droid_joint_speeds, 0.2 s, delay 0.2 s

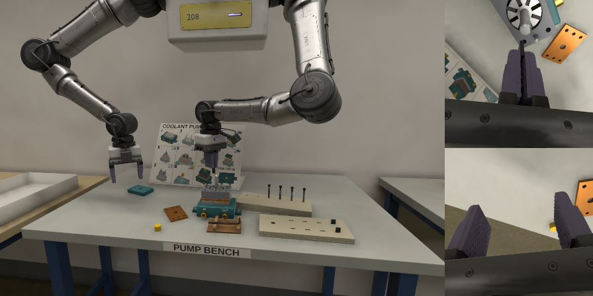R joints 18 62 -98 118 12 -56 52, 119 -301 990, 0 0 -100, -57 82 0, 72. L joints 32 8 -119 111 24 -89 -10, 70 -23 1028, 0 1 -100, 75 -66 0, 3. Torso joints 708. Base. Camera 817 111 1240, -97 -13 -21, -13 99 -1

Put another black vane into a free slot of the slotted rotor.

[0.00, 0.00, 0.00, 0.00, 0.00, 0.00, 0.00, 0.24, 0.00, -0.02, -0.02, -0.14, 0.05, 0.13, -0.14, 1.00, 0.000, 0.000, 0.000, 0.00]
